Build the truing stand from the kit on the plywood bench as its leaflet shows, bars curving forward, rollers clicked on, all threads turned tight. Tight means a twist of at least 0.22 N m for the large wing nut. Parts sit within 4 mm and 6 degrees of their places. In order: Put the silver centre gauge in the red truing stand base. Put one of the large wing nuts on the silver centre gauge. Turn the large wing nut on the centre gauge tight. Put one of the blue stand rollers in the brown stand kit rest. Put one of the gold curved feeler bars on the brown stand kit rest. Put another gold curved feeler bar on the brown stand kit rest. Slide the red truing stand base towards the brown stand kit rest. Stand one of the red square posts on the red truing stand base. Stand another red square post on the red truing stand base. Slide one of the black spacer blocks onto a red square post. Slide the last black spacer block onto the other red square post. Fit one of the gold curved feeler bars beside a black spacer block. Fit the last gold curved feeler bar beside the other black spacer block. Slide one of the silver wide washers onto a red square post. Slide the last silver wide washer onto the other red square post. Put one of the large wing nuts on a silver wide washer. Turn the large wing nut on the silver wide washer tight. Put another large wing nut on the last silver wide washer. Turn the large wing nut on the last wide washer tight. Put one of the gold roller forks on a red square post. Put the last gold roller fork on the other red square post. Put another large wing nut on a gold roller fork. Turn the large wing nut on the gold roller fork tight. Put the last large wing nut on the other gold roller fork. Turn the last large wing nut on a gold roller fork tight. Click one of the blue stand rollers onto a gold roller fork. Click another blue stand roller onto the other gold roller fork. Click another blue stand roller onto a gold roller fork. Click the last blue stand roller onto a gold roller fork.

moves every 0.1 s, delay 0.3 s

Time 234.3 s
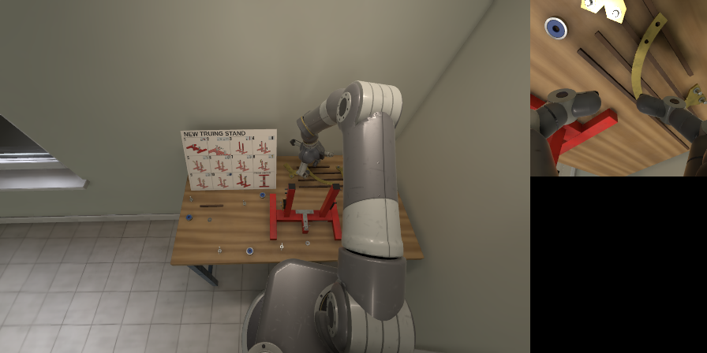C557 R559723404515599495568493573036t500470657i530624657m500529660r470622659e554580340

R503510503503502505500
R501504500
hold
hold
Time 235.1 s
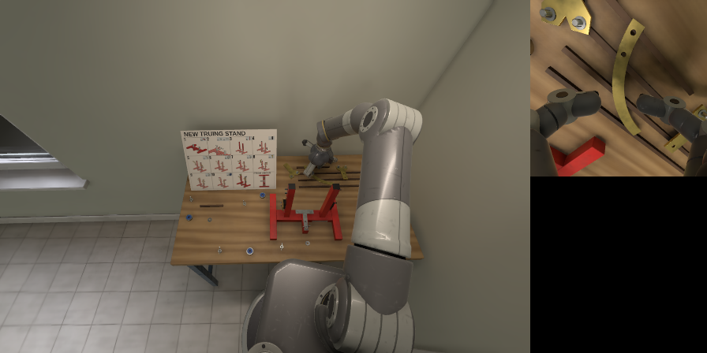C557 R565734410500600499573500568036t500470657i530624657m500529660r470622659e572593342

R500512499t500502500m500495500
R500507500t500502500m500495500
R500503500t500503500m500495500
Rt500504500m500495500
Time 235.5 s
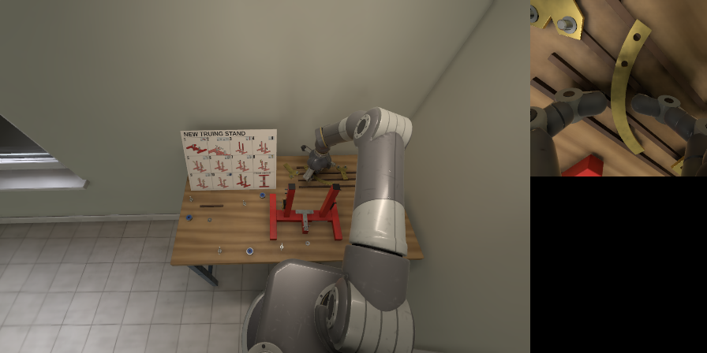C557 R565744410500600499573501568023t500476658i530624657m500523660r470621660e571601344

Rt500504500m500495500
Rt500504500m500495500
Rt500504500m500495500
Rt500504500m500495500
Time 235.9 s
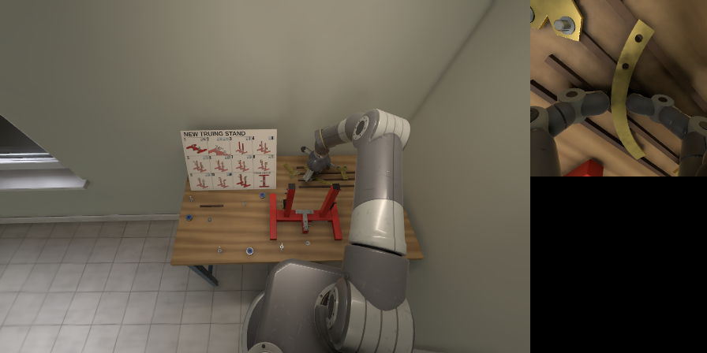C557 R565745410500600499573500568014t500479658i530624657m500517660r470621660e571602344

Rt500501498m500497498
Rt500503497i500497502m500493495r500501499
R500501500t500506495i500493506m500488492r500497503
Rt500507496i500493506r500493505
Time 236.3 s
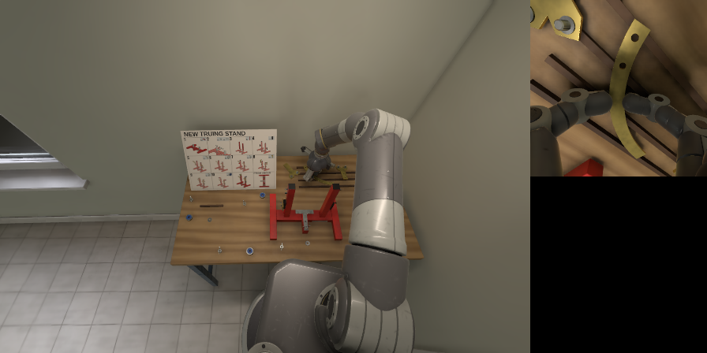C557 R565745410500600499573500568009t500481659i530624657m500514662r470621660e571602344

Rt500508496i500492506m500487493r500492506
R500499500i500492506r500492506
R500497500i500492506r500492505
R500493500i500492505
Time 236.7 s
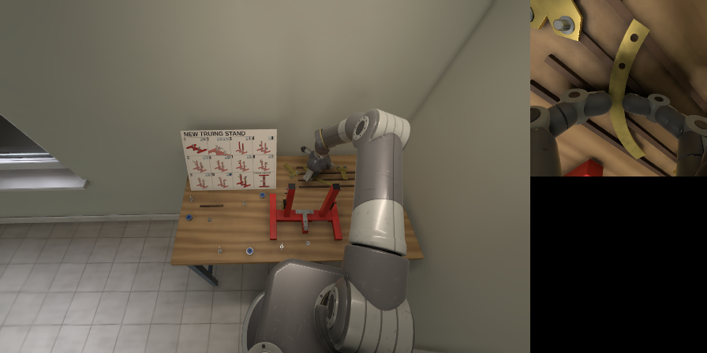C557 R565745410500600499573500568009t500481658i530618663m500514660r470615665e571602344

R501488500499501501500i500492505r500496502
R505480497495508504500i500494504r500494503
R510472492490517507500i500493504r500493504
R518464483485524511500i500495502r500493504
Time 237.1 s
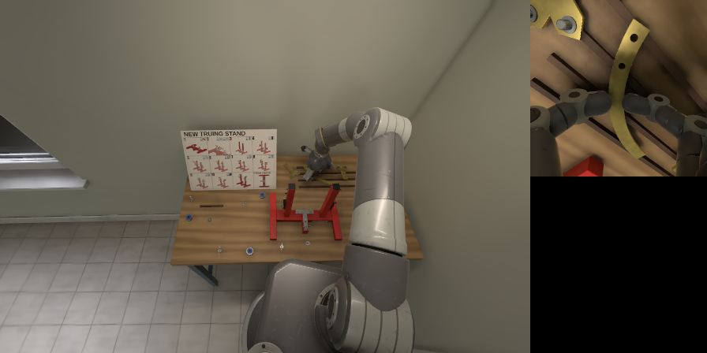C557 R565743410500600499573501568009t500481659i530608670m500513661r470606671e571601344

R523460473480528516500i500498501r500495503
R525463466477529519500i500497501r500497501e542508485
R523469463476528521500e543515483
R519475460476526522500
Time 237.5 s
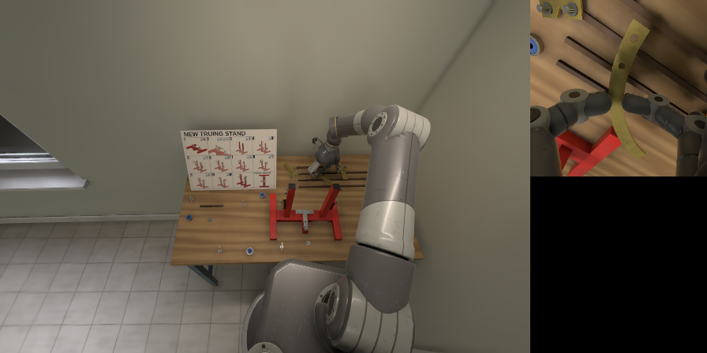C557 R571730404485598484588520543009t500481659i530600674m500513661r470599675e578597341

R516479458476525523500i500497501r500498501
R514482456475525524500
R513484455475524525500
R510485453475524524500
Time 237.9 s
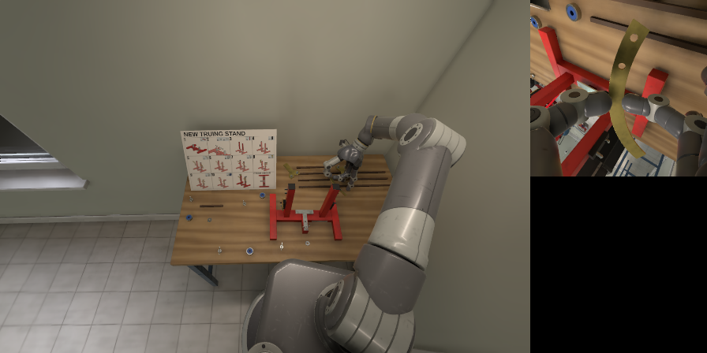C557 R579716387447579468584554494009t500481659i530597675m500513661r470597675e596601334

R506486452474524523500
R502487450473523522500e535514466
R499488451473522521500
R496489460474520518500
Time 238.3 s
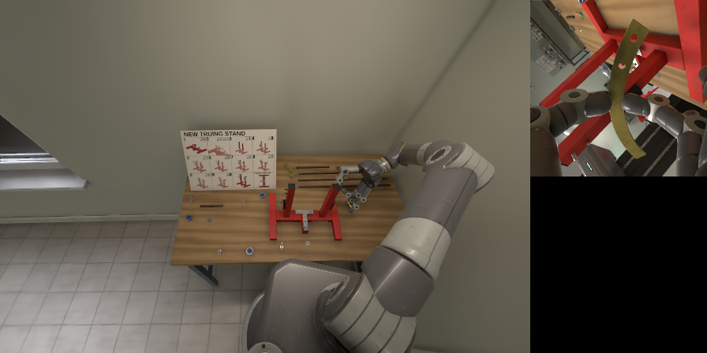C557 R583708367414543472550567445009t500481659i530595676m500513661r470595677e612609323

R492492470477516514500
R490496482482511510500
R492499491487507507500
R495500496493503504500
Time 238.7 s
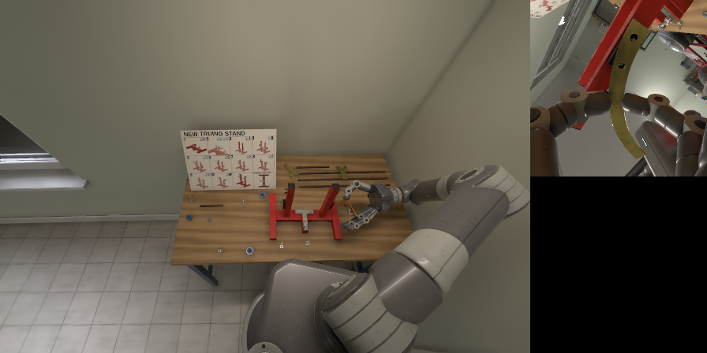C557 R581703349401509493510547412009t500481659i530595676m500513661r470595677e624612310

hold
hold
hold
R499500506499500502500
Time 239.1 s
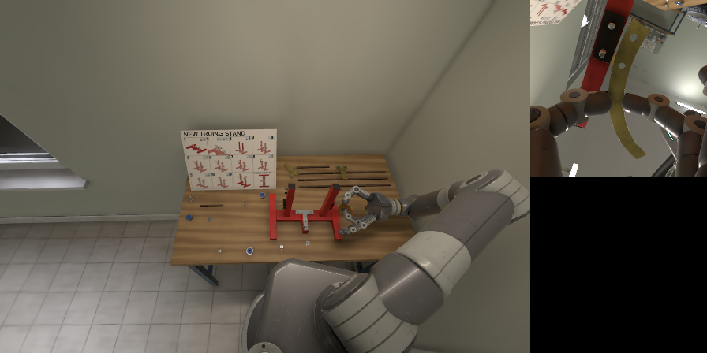C557 R578702345400500502498532405009t500481659i530595676m500513661r470595677e626613307

R498500512499501503500
R498500512500502503500
R499500509500502503500
R499500505
R498500503500500501500
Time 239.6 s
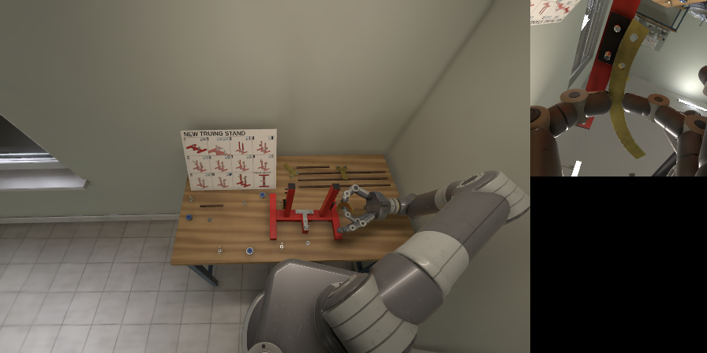C557 R578702348400497502497532405009t500481659i530595676m500513661r470595677e626615308

R497500502
R496500501
R496499500
hold
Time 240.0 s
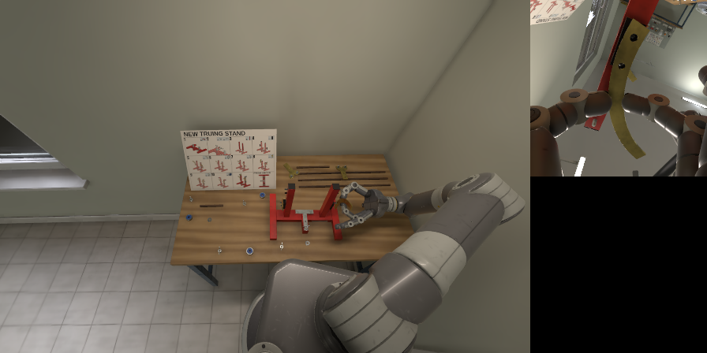C557 R577702351400494504495532405009t500481659i530595676m500513661r470595677e626618308

R499500500
hold
hold
hold
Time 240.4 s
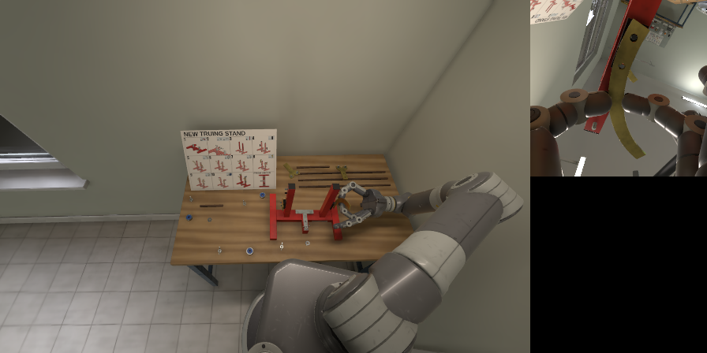C557 R576702351400494504494532405009t500481659i530595676m500513661r470595677e626617309

hold
R498500500
R495500500
R494500500
R495499500
hold
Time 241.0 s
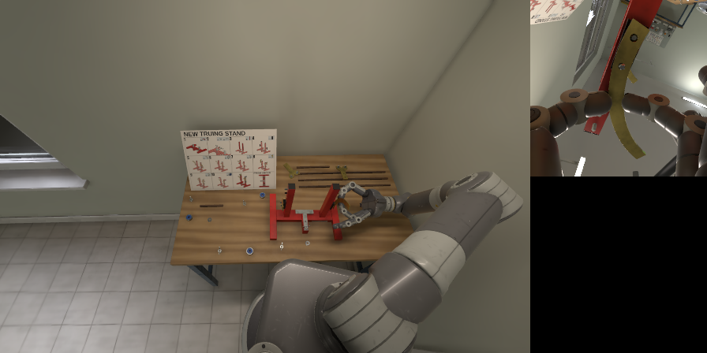C557 R575702351400494504494532405009t500481659i530595676m500513661r470595677e625617309

R499500499
hold
hold
R499500500t500506497i500499500m500490495
Rt500502499i500499500m500497499
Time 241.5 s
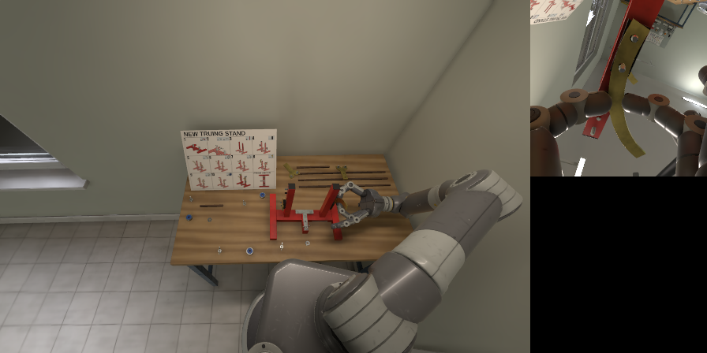C557 R574702351400494504494532405009t500481659i530595676m500513661r470595677e625616310

Rt500499500i500501500m500501500
Rt500498500i500501500m500502500
R502500500t500496500m500504500
R506500500t500494500i500508496m500508500r500509496
R513500500t500497500i500517491r500517491
R518500499t500499499i500519489m500504499r500517490
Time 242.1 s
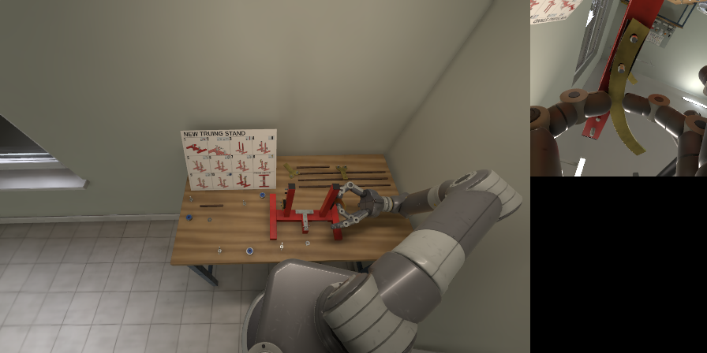C557 R573702351400494504494532405011t500480659i530596676m500514661r470595677e625617310

R519500499i500516489r500514491
R517501500i500512491r500512491
R511501500i500509492r500510491
R506500500i500506495r500508493
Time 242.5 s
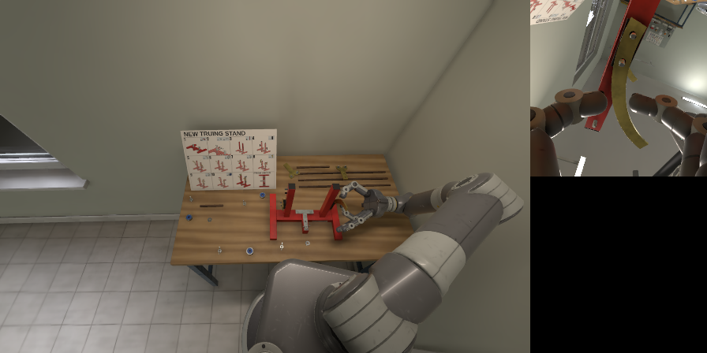C557 R579702351400494504495532405022t500476658i530610668m500521660r470609669e626618308

hold
Ri500504496
R500500500i500502498
Ri500502498
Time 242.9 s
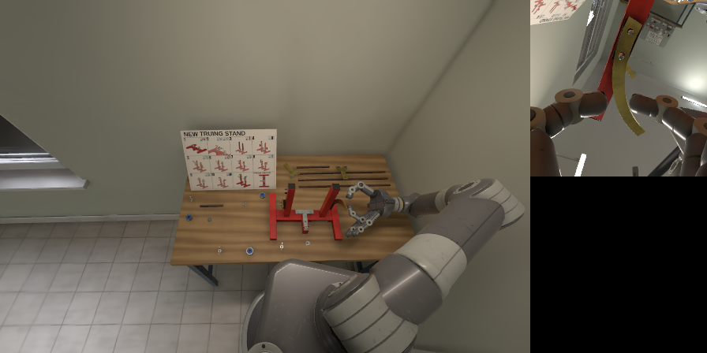C557 R584702351400494504495531405022t500476658i530621660m500521660r470622659e627620306

R501500501501500499500t500496500i500504497m500505500
R503497503509498494500t500495500
R503494507518496488500i500502498
R495488515527492483500m500502500e494463505
R485484523532489480500
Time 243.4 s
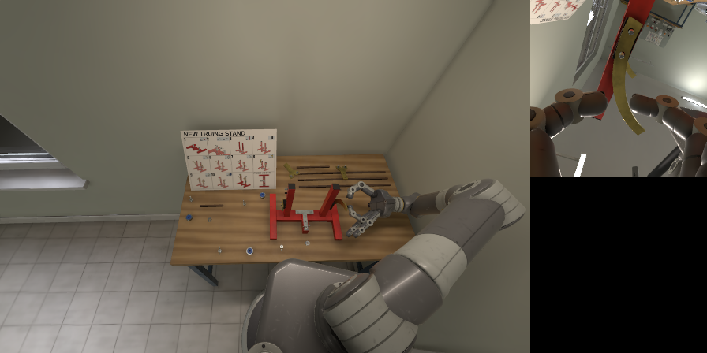C557 R584702351400495504495532405023t500476658i530623659m500522660r470625657e627620306

R475482528534486479500
R467483528534484480500
R461485526534481480500
R458487524533480481500
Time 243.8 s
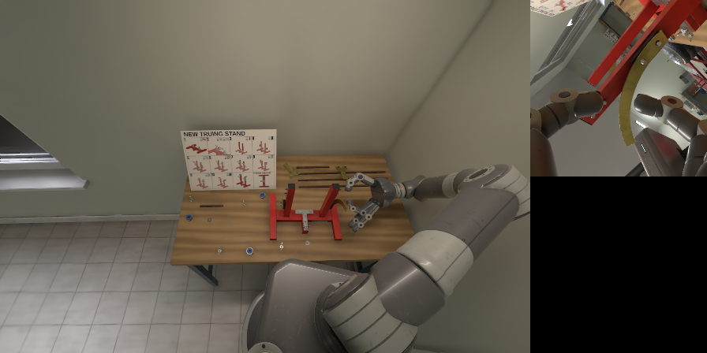C557 R582698357402518495515564425031t500472657i530625656m500526660r470625657e624606309

R454491522532478482500e468457507
R450495518530475482500e467463507
R447499515529473483500e463467509
R444502512528472484500e460471511
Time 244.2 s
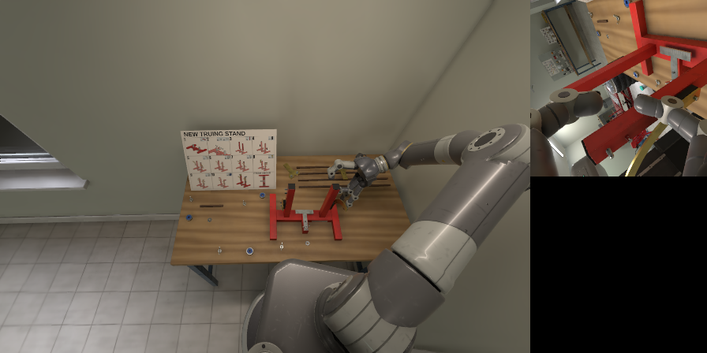C557 R566693369415551487552581474032t500471657i530625657m500527660r470625657e612583314

R441506507526470485500
R439510503524468486500
R437514499521467487500
R436517495519468488500
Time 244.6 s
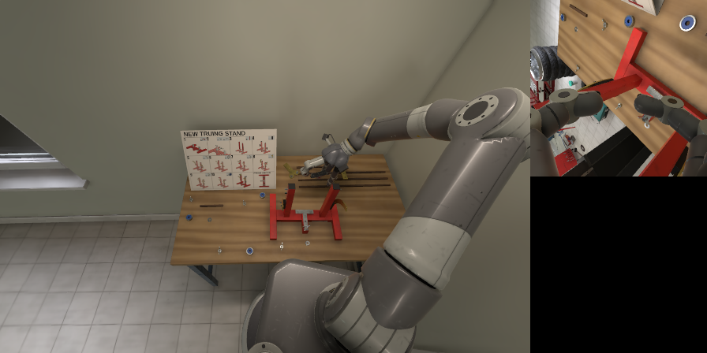C557 R543693376437576485569564534032t500471657i530625657m500527660r470625657e597569318

R438519492517469489500
R440520489515470490500
R442521487513472491500
R443522485511473492500
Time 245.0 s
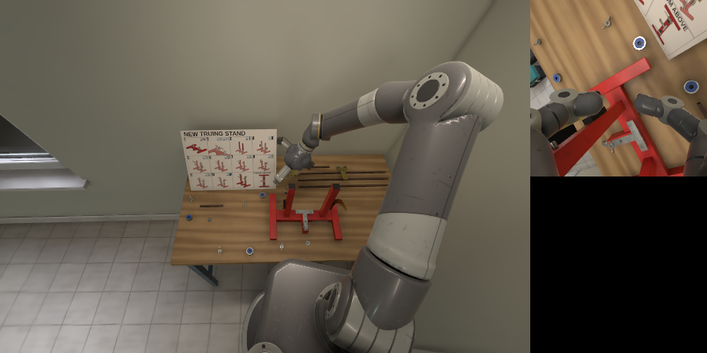C557 R516699376461591487548532582032t500471657i530625657m500527660r470625657e575563325

R444524483509473492500
R443525481508473492500
R443526480507473493500e437518501
R443527479506474494500e440522498
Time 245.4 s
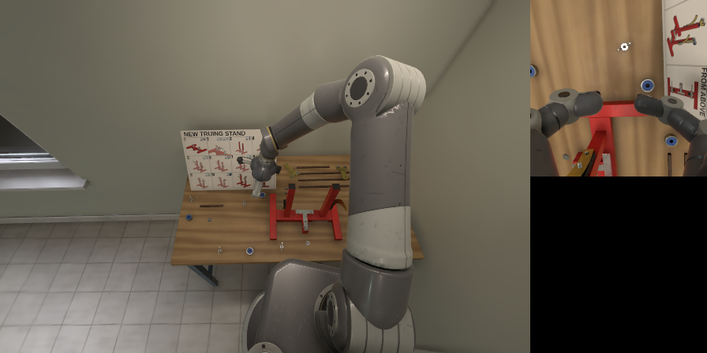C557 R491708371478597492509510599032t500471657i530625657m500527660r470625657e548564331

R445527478506475494500e441524494
R446528477505475494500e443527491
R452526479504477495500
R460524483503479497500
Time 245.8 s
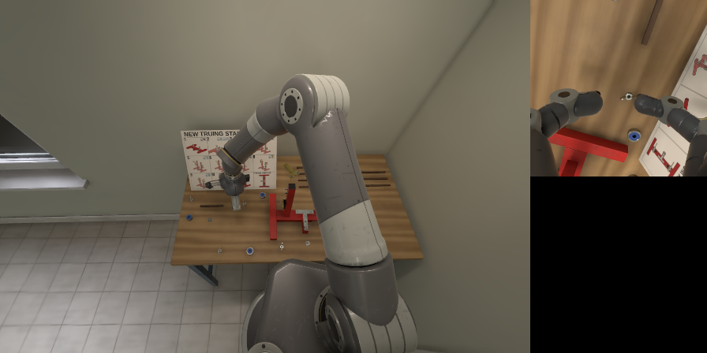C557 R465720362490599495469502595032t500471657i530625657m500527660r470625657e521572332

R473519488502483498500
R485514493501488499500
R493508497501493500500
hold
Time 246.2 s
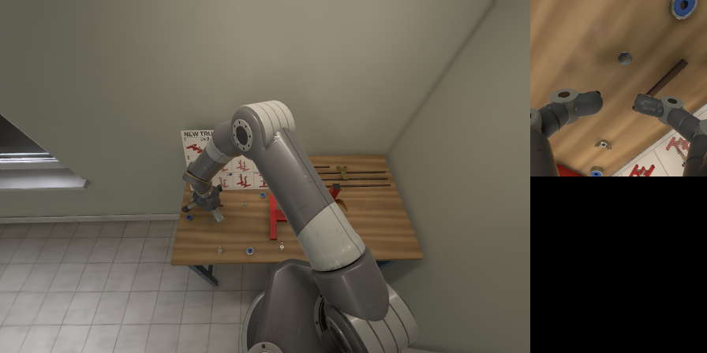C557 R444732354499600499437500578032t500471657i530625657m500527660r470625657e500584329

hold
hold
hold
hold
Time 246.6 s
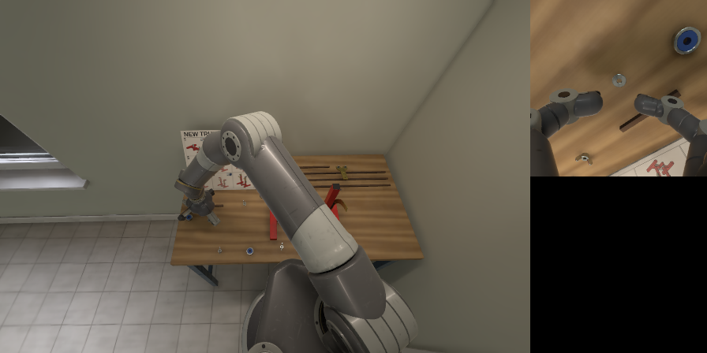C557 R440736352500600500428500569032t500471657i530625657m500527660r470625657e496589328

R499512500t500506500m500495500
R499523500
R499524500m500495500
R499518500t500503500m500495500
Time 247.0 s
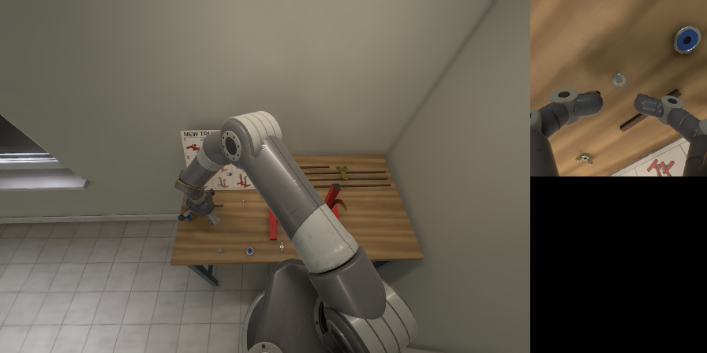C557 R440736352500600500428500570032t500471657i530625657m500527660r470625657e496589328

R500512500t500502500m500495500
R500507500t500502500m500495500
Rt500503500m500495500
Rt500504500m500495500
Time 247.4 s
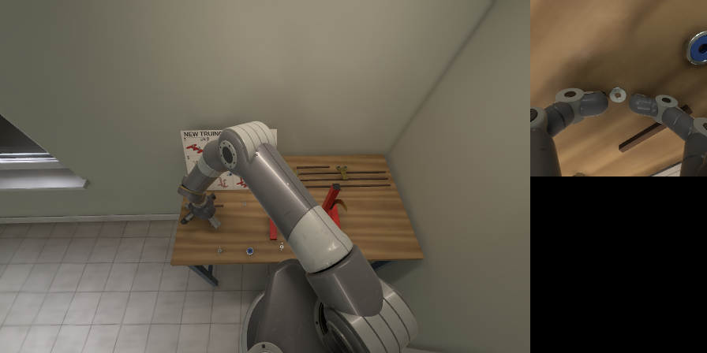C557 R439746352500600500428501569019t500477658i530625657m500520660r470625657e493596329

Rt500504500m500495500
Rt500501500m500499500
Rt500501499i500498502m500497498r500499501
Rt500502498i500493506m500495497r500493506
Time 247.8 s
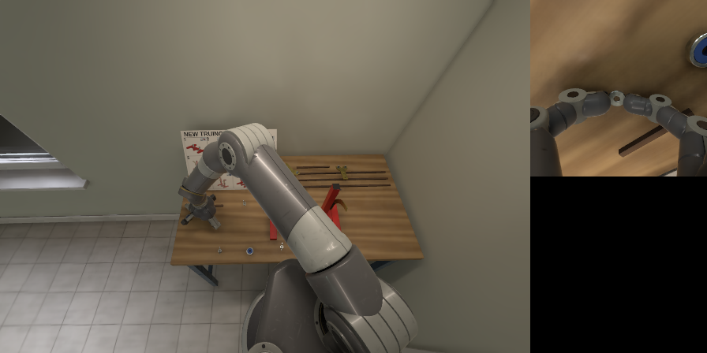C557 R439747352500600500428500570012t500480658i530625657m500515660r470625657e493598329

Ri500493506
Rt500503498i500493506m500494497r500492506
Ri500492506r500492506
Ri500492506r500492506
Ri500493505r500492506
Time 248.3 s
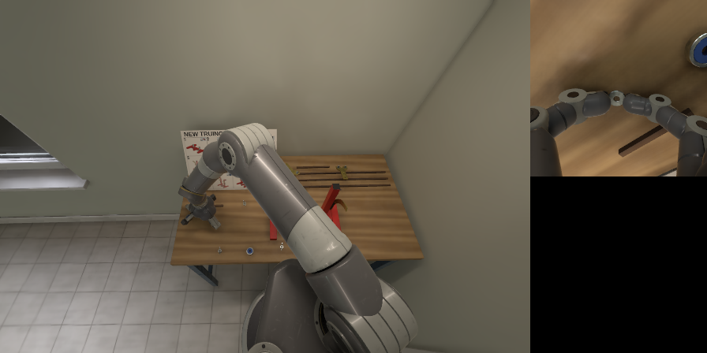C557 R439747352500600500428500570012t500479658i530620661m500515660r470620661e493598329

Ri500492506r500492505
R502499499r500492505
R502495498r500492505
R502490498499500498500i500497502r500492505
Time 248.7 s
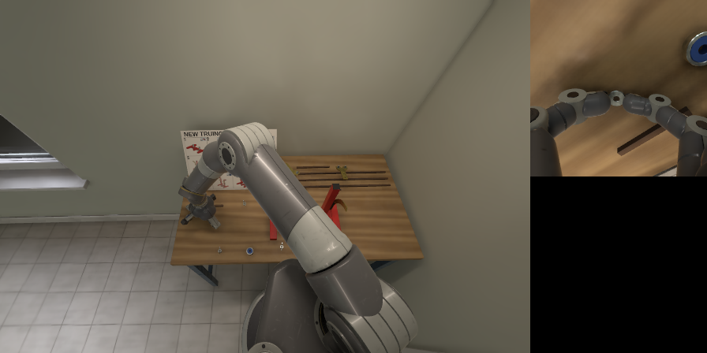C557 R439746352499600501428499570011t500479658i530616665m500514660r470615665e493597329

R507481498500503492500r500492505
R516473496502507485500r500493504
R529469494504510479500i500499501
R541469494505512474500
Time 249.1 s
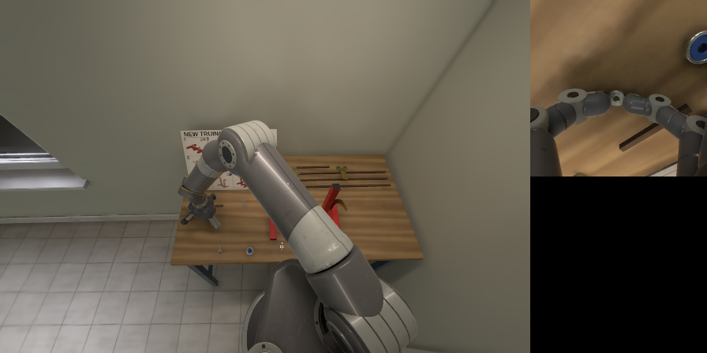C557 R439744352500600501428499569011t500479658i530610669m500514660r470607670e493595329

R549472496506512471500
R552477499508512469500i500501499
R554481502509512466500
R554483505510512465500e472534484
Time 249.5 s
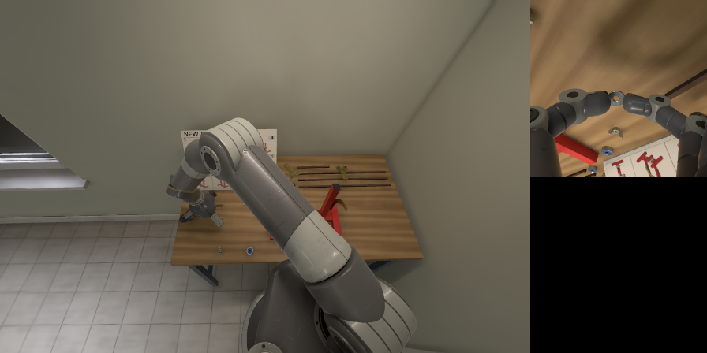C557 R452732350528596503441514579011t500479658i530610669m500514660r470601673e485587319

R554484506512512464500i500498501e474543486
R555484508513511464500
R554483508513509466500i500496502
R553482508514508468500i500496502
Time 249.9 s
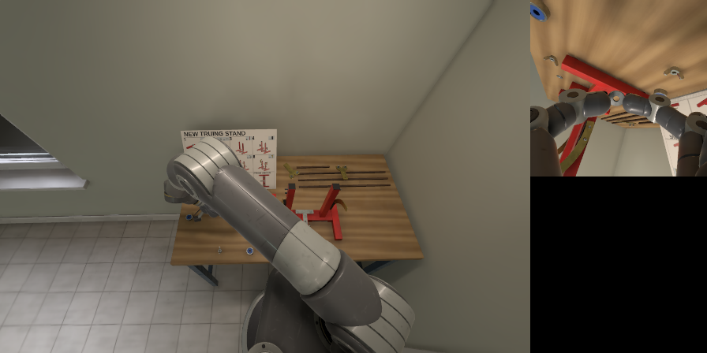C557 R477722351569572505467526591011t500479658i530610669m500514660r470601674e475593311

R549483507514507471500
R542485506513505476500i500496502
R531489504511503482500i500496502
R521493502508502487500
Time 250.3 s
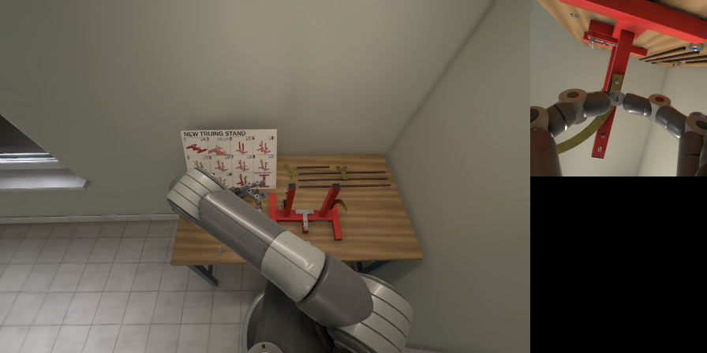C557 R501714354595530502493517598011t500479658i530606671m500514660r470601674e467612307

R511497500504501492500
R505499500
hold
hold
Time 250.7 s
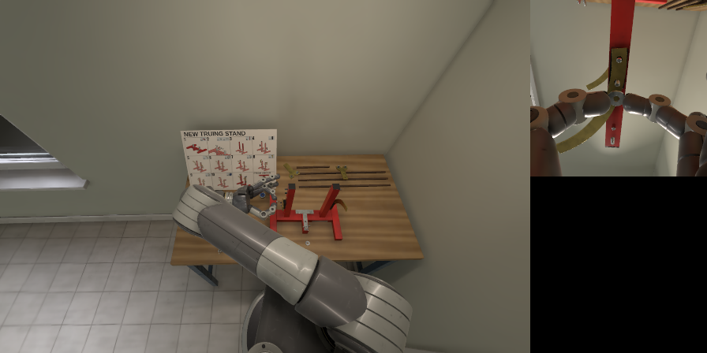C557 R515708355600503498502501600011t500479658i530601673m500514660r470601674e466624305

hold
R500504500
R501507500
R502506500
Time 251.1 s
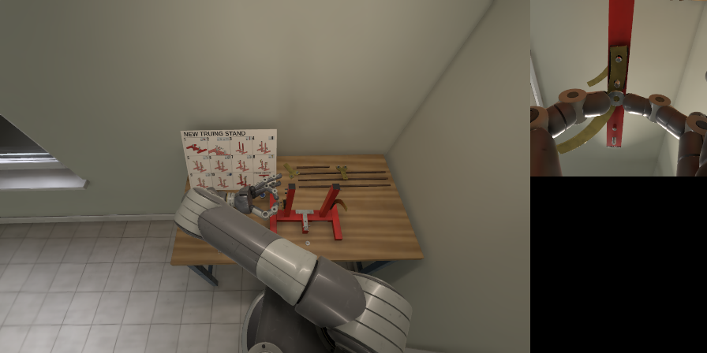C557 R516708355600500498502500600011t500479658i530601673m500514660r470601674e466626305

R501505500
R501504500
R502502500
R503500500
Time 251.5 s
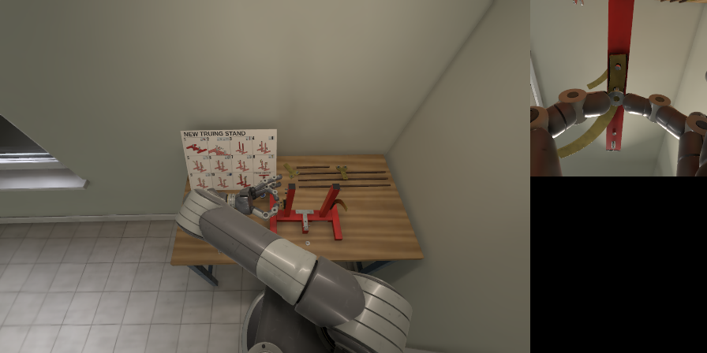C557 R516710355600500498502500600011t500479658i530601673m500514660r470601674e466628305

R504500499
R505500499
R505500500
R504499501
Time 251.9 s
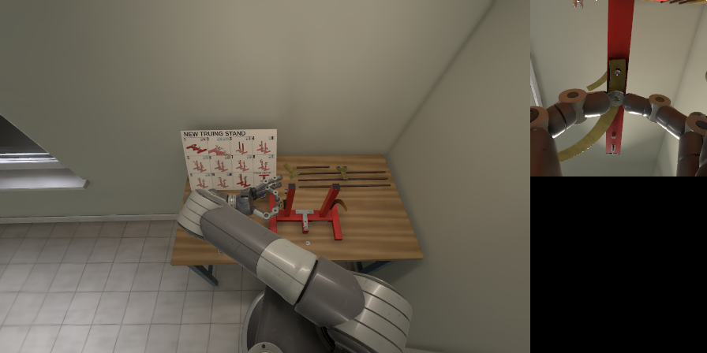C557 R517711355600500498502500600011t500479658i530601673m500514660r470601674e466629306

R504499500
R503500500
hold
hold
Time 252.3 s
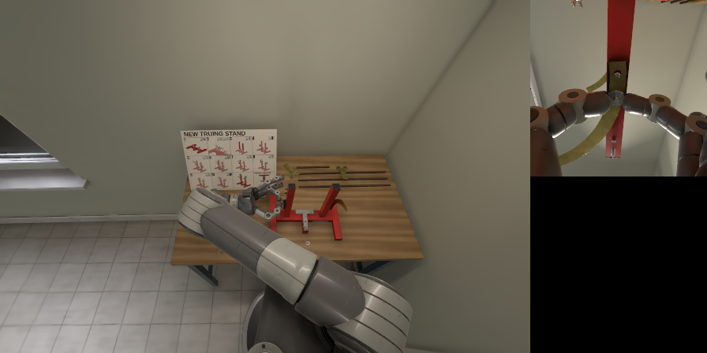C557 R519711355600500498502500600011t500479658i530601673m500514660r470601674e467628306

hold
hold
Rt500502499m500496498
R501500500t500501500m500499500
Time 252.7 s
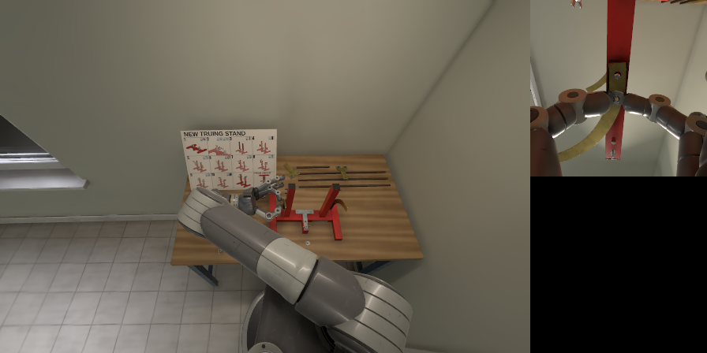C557 R520711355600500498502500600011t500479658i530601673m500514660r470601674e467628306

Rt500499500m500501500
Rt500497500m500503500
R498499500t500496500m500504500
R495499500t500495500i500511494m500508500r500511494
R488500500t500497500i500516490m500506500r500516490
R482501500t500499500i500516489r500516489
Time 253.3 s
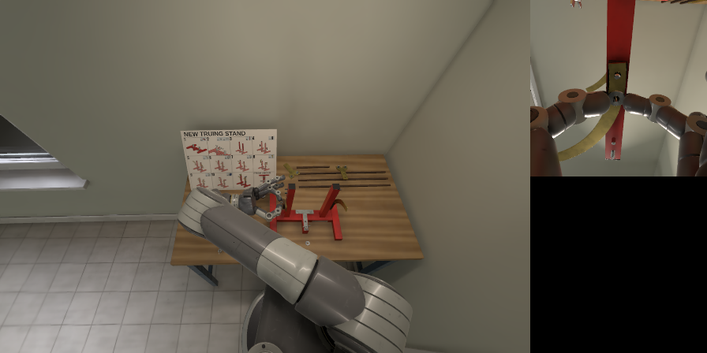C557 R520711355600500498502500600013t500479658i530601673m500515660r470601674e467628306

R480500500i500512491r500513490
R483500500i500509493r500509493
R489500500r500506495
R494500500i500502498
